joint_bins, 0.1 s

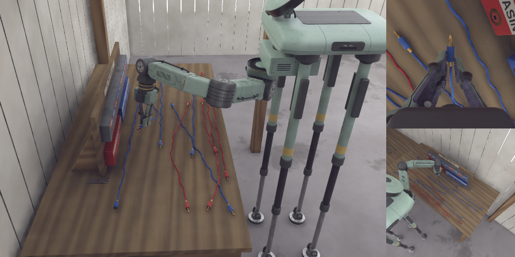R joints -58 109 87 105 -99 -90 -103, 731 66 68, 10 15 -98, 83 -56 0, 12. Torso joints 576. Base. Camera 605 1427 938, -5 -83 -56, -100 5 1

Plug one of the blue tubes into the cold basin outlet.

130 128 125 130 128 129 146 0 127 128 128 128
